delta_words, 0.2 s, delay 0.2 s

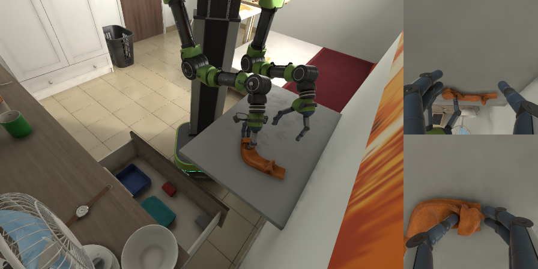R 237 613 554, 0 100 0, -6 0 100, 47, tips 0 -32 145, 12 32 147, -12 31 147. L 407 583 598, -38 86 -33, 65 0 -76, 100, tips 0 59 146, 12 -58 147, -12 -58 147. Base. Camera 1487, 5 73 68, 100 -7 0

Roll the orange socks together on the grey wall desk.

R down 3 tipaway 0 open 1t500500500i500500500m500500501 L right 0 open 1t500500500i500500500m500500500 B500500500
